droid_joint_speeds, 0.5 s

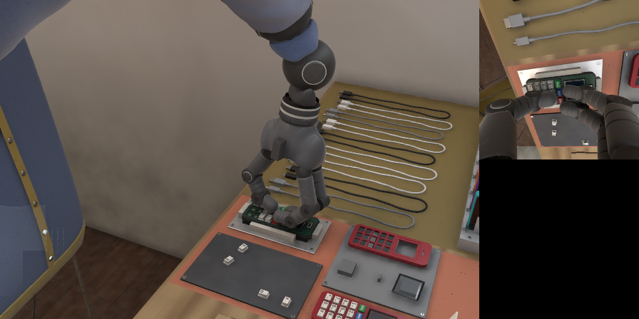R joints 130 -9 -112 108 -54 37 -137, 504 243 23, -10 -10 -99, 96 -28 -7, 7, tips 0 -16 159, 15 15 161, -15 12 159. Torso joints 483. Camera 709 -463 573, -31 80 -52, 93 37 1

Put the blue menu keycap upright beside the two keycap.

[0.02, 0.01, 0.01, 0.00, -0.01, 0.02, 0.00, 0.95, 0.000, 0.000, 0.000, 0.000, 0.000, 0.000, 0.000, 0.000, 0.000, 0.000]
